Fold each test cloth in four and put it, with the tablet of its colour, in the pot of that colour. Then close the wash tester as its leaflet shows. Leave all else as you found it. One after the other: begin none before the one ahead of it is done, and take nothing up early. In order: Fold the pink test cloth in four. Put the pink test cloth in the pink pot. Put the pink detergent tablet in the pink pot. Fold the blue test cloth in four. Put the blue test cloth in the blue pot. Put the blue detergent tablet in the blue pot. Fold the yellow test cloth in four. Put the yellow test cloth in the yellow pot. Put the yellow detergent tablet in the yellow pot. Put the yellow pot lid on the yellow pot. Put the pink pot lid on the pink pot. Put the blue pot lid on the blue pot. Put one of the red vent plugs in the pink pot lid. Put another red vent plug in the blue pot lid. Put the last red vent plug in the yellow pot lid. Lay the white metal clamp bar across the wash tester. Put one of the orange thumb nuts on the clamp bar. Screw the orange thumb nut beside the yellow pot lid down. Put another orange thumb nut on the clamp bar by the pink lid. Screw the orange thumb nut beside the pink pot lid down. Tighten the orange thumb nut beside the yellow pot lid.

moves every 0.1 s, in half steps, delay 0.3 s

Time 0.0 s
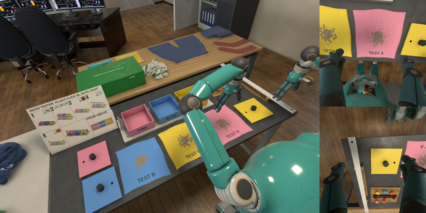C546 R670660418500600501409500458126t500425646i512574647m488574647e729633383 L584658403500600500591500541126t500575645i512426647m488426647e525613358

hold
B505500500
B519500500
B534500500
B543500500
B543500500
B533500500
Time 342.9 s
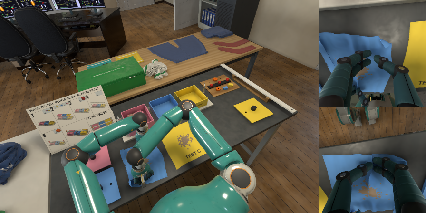C546 R467706326500600500405500468000t500492642i512508644m488508644e524633373 L470700370500600500596500529003t500510644i512489646m488489646e413635322

Ri500497500m500497500 L510514498t500497501i500504500m500504500
Rt500504499 L510516498t500499499i500502499m500502499
Ri500496499m500497499 L508516498t500495498i500504498m500504498
Rm500496499 L506516498t500492496i500507497m500507497
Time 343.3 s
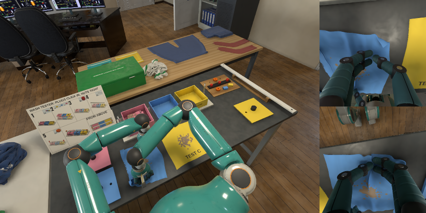C546 R467706326500600500405500468000t500493642i512507644m488507644e524633373 L472702369500600500596500529000t500507645i512493647m488493647e414636323

Rt500505498i500496499 L504512498t500490496i500508497m500508497
L502506500t500494497i500505498m500505498
L502502510t500500501i500501500m500500501
Ri500496499 L501502518t500500501e512498507
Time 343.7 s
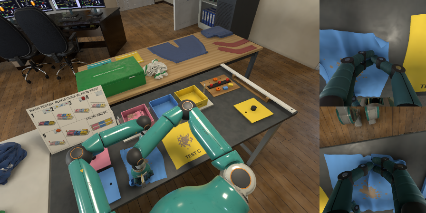C546 R467706326500600500405500468000t500493643i512507645m488506645e524633373 L473705369500600500596500529000t500504644i512496645m488496645e414638324

L503502522t500499500i500501500m500501500e514496507
L503500522t500496498i500503499m500503498
L503500520t500492496i500506497m500506497
L503498520t500491496i500508497m500508497
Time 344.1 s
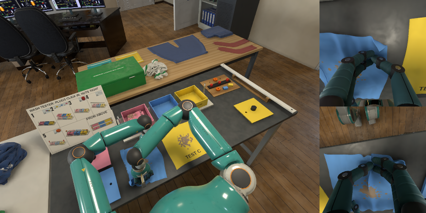C546 R467706326500600500405500468000t500493643i512507645m488506645e524633373 L474706372500600500596500529000t500505645i512496646m488495647e417638325

L503500520t500491496
Rm500496499 L501500520
L501500520
Ri500496498 L503500518i500507497
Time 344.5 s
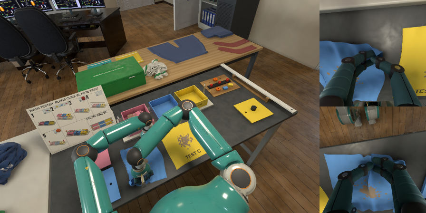C546 R467706326500600500405500468000t500493643i512506645m488506645e524633373 L474706377500600500596500529000t500503644i512497646m488497646e419639327

L503500518m500507497
L503500518
L501500516
Ri500496499 L501500516
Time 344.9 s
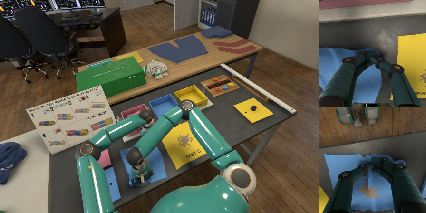C546 R467706326500600500405500468000t500493643i512506645m488506645e524633373 L475705381500600500596500529000t500503645i512497646m488497646e422640329

L501500516
L503502514
Rt500506498 L501500514
L501500516
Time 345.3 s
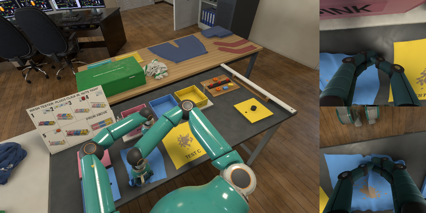C546 R467706326500600500405500468000t500493643i512506645m488506645e524633373 L475705384500600500596500529000t500503645i512497646m488497646e425640330

Rm500496498 L501500514
Ri500495498m500495498 L501500514
L501494514
L501488512
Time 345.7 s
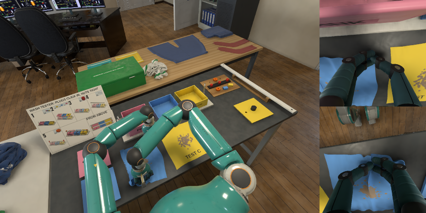C546 R467706326500600500405500468000t500494643i512506645m488506645e524633373 L476706387500600500596500529000t500503645i512497646m488497646e427641331

L501484512
L500484510t500494497i500505498m500505498
L496486504t500492496i500506497m500506497
L492488496i500507497
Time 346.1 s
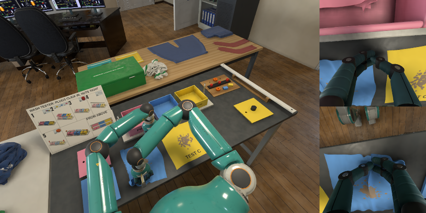C546 R467706326500600500405500468000t500494643i512506645m488506645e524633373 L476703390500600500596500529000t500503645i512497646m488497646e430641332

L485482487t500496497i500503498m500503498
L477476481t500501500i500499500m500498500
L471474475t500511501i500489501m500489501
L467480470t500506501i500494501m500494501
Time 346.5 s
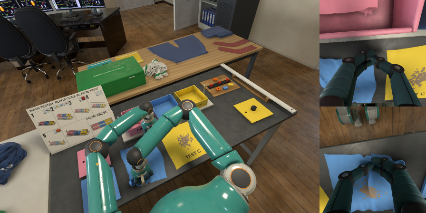C546 R467706326500600500405500468000t500494643i512506645m488506645e524633373 L474700390500600500596500529000t500504644i512497646m488497646e428639331

L465488468t500511501i500490501m500490501
L463496468498498500500t500504500i500496500m500497500
L463502468t500507500i500493500m500494500
L464504466500498500500t500503500i500497500m500497500
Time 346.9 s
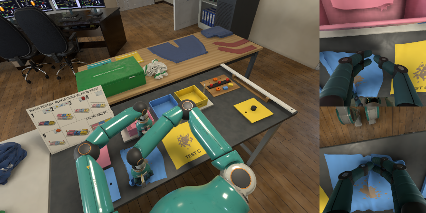C546 R467706326500600500405500468000t500494643i512506645m488506645e524633373 L467696383500600501596500529005t500512645i512489647m488489647e419636326

L462506466500498500500t500504500i500495500m500495500
L462510466t500503500m500496500
L465512468498498500500t500503500i500497500
L471514471i500498500m500498500e471496475
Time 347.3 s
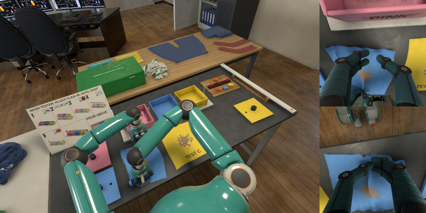C546 R467706326500600500405500468000t500494643i512506645m488506645e524633373 L459696376500600501595500531017t500518646i512483647m488484647e409635320

Re502496500 L479512479500498500500
L487508487
L494504496
hold
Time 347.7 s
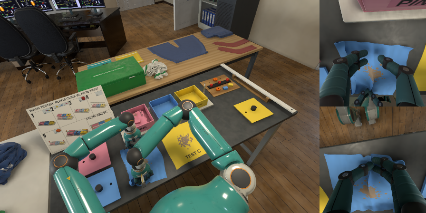C546 R467706326500600500405500468000t500494643i512506645m488506645e524633372 L453699370500600501595500532023t500521646i512480647m488481647e403635315

hold
L500500500
Lt500501500i500499500m500499500
L500500500500502500500
L500502498500506500500t500503500i500497500m500497500
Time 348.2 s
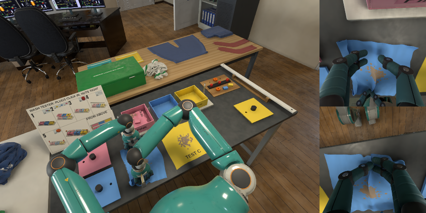C546 R467706326500600500405500468000t500494643i512506645m488506645e524632372 L452700369500600500595500532023t500521646i512480647m488480647e402635314

L500504496500510502500t500503500
L498504494500516504500t500503500i500497500m500497500
L500504492498520504500t500504500i500496500m500496500
L500504490498522504500
L500506490500522504500t500505500i500495500m500494500
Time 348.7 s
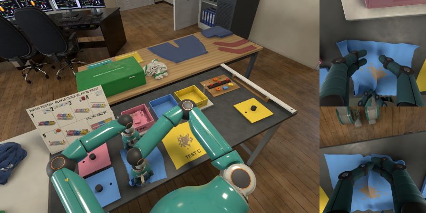C546 R467706326500600500405500468000t500494643i512506645m488506645e524632372 L452700369499600500596501527028t500524646i512478647m488478647e402635314

L498506490500524506500t500503500m500497500
L498506490500524506500t500506500i500494500m500494500
L500504492500522504500t500503500i500497500m500497500
L498504492500520504500t500506500i500494500m500494500
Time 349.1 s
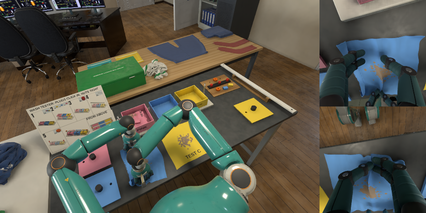C546 R467706326500600500405500468000t500494643i512506645m488506645e524632372 L452701367496600500599504510038t500528646i512473647m488473647e402636314

L498504492500518504500t500503500i500497500m500497500
L500504494500512502500t500504500i500496500m500496500
L500504498500508500500
L500508500
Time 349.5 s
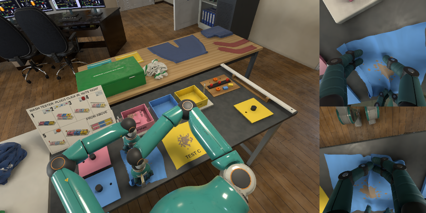C546 R467706326500600500405500468000t500494643i512506645m488506645e524632372 L452702365492600501599508494048t500534646i512468647m488468647e402636314

L500512500
L500516500
L500516500
L500510500
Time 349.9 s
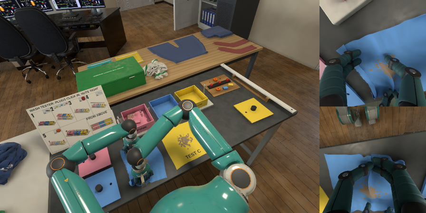C546 R467706326500600500405500468000t500494643i512506645m488506645e524632372 L452703364492600501599508489053t500536646i512465647m488465647e401637314

hold
hold
L496506500t500505500i500497499m500497499
L494506500500496500500t500506500i500496499m500496499
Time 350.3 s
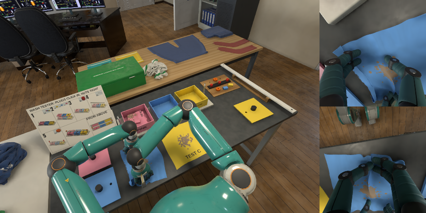C546 R467706326500600500405500468000t500494643i512506645m488506645e524632372 L452705364492600502599508489053t500535645i512465647m488465647e401638314

L492506500498494500500t500508500i500495500m500495500
L494504498498494500500t500507500
L494504498t500510500i500495500m500495500
L494504498500496500500t500509501m500496500
L492504500500496500500t500510501i500495500m500495500
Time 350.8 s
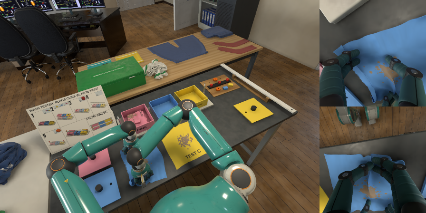C546 R467706326500600500405500468000t500494643i512506645m488506645e524632372 L451705364493600501599507491062t500540645i512461647m488461646e400638313

L492504500500496500500t500508500i500496500m500495500
L494504500500496502500t500508500i500495500m500495500
L494504498500496502500t500508500i500494500m500495500
L494504498500496500500m500495500
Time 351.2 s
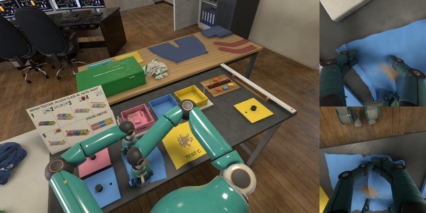C546 R467706326500600500405500468000t500494643i512506645m488506645e524632372 L449705364494600501600506494076t500550646i512456647m488456647e399638312

L494504500t500505500i500495500m500496500
L494504500498498500500t500504499i500496500m500496500
L492504500i500496500m500496500
L492504498500496502500t500504499i500496500m500495500
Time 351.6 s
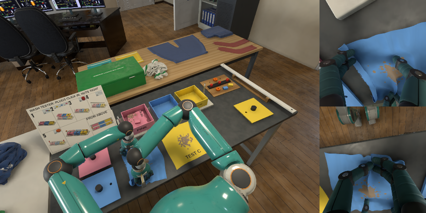C546 R467706326500600500405500468000t500494643i512506645m488506645e524632372 L448706363495600501600506497089t500557646i512450647m488450647e398638311

L492502498i500496500
L494502500500498500500t500503500i500495500m500495500
L494502500500498500500
L494502500500498500500t500503501i500495500m500495500
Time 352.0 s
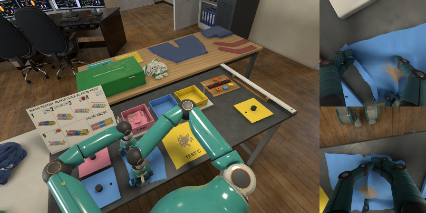C546 R467706326500600500405500468000t500494643i512506645m488506645e524632372 L447706363495600500600505498099t500562644i512446647m488445647e397639311

L494502500500498500500
L492502500500498500500t500503501i500494500m500495500e498494496
L492502500500498500500t500503500
L494500500t500504500i500495500m500495500
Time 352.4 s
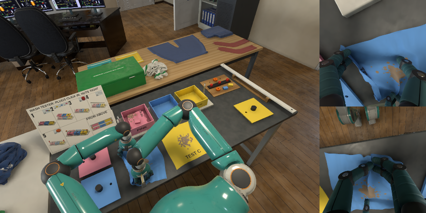C546 R467706326500600500405500468000t500494643i512506645m488506645e524632372 L446706363495600500600505500108t500566645i512441647m488440647e396639310

L494502500500498502500t500503500i500496500
L494502500t500503500i500495500m500495500
L494500498500498500500
L496502500t500499501
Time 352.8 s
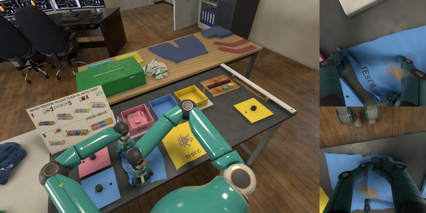C546 R467706326500600500405500468000t500494643i512506645m488506645e524632372 L444706363496600500600504501119t500571645i512435647m488435647e396638309

L498502500
Lt500497502
hold
Lt500496502
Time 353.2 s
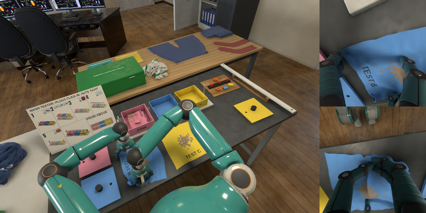C546 R467706326500600500405500468000t500494643i512506645m488506645e524632372 L443706363496600500600504502125t500574644i512431647m488431647e395638308

Rt500505498i500496499m500496499 Lt500495502i500502501m500502501
R500500500t500500499i500501500m500501500 L500500500t500491502i500505501m500505501
R500498500t500491501i500508501m500508501 L500496500500498500500t500486503i500509502m500509502
R500496502t500486502i500513501m500514501 L498492500
R498490502t500487502i500513501 L500488500500498500500t500491501i500506501m500506501
R498482500i500508501 L502486500500498498500t500496500
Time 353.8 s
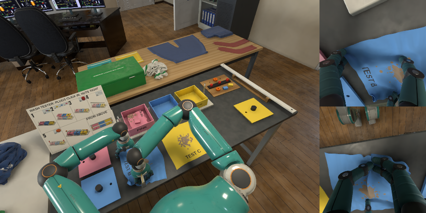C546 R467706326500600500405500468000t500493643i512507645m488507645e524632372 L443705363496600500600504502117t500568647i512434648m488434648e395638308

R496480500500498500500 L502486500500498496500t500499500i500501500m500501500
R494486504500496500500 L500486500500498496500t500502499i500500499m500500499
R492490506500490500500t500501500i500499500m500500501 L500490502i500499499m500499499
R488490507500482500500t500501500 L502494502500498498500t500504499i500497499m500497499
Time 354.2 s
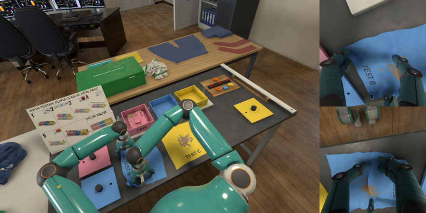C546 R467703326500600500406500467023t500479645i512520646m488519646e525631372 L443703362498600500600502504099t500557648i512441649m488441649e395637307

R484490509500476500500m500499500 L502498500500496498500t500504498i500497498m500497498
R482490509500470500500 L502500500500494498500t500504498m500497499
R480492509500468502500t500501500i500499500m500498499 L502500500t500500498i500497499m500497499
R479496511500468502500t500505499i500496499m500495499e490504496 L502500502500496500500t500494500i500501500m500502500
